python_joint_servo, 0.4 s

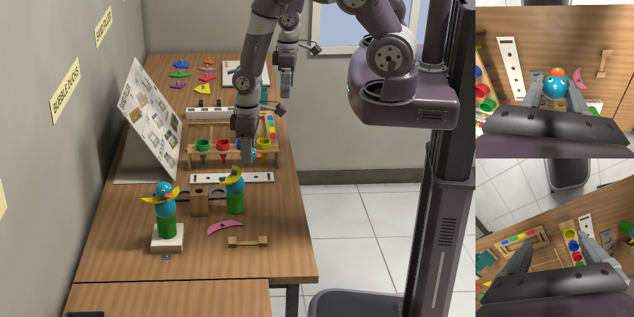R joints -3 14 36 118 1 12 2, 334 -173 252, 0 0 -100, 0 100 0, 88. L joints -10 33 41 90 1 16 9, 409 126 173, -1 0 -100, 0 100 0, 43. Torso joints 863. Base. Camera 177 1563 963, 16 -86 -48, -99 -17 -1
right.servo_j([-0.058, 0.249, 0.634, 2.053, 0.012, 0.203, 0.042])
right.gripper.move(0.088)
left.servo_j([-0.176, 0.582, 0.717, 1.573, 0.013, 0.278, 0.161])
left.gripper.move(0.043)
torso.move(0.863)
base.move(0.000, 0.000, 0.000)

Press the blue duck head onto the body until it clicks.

right.servo_j([-0.059, 0.245, 0.635, 2.059, 0.010, 0.200, 0.044])
left.servo_j([-0.104, 0.683, 0.665, 1.456, 0.012, 0.342, -0.038])
left.gripper.move(0.033)
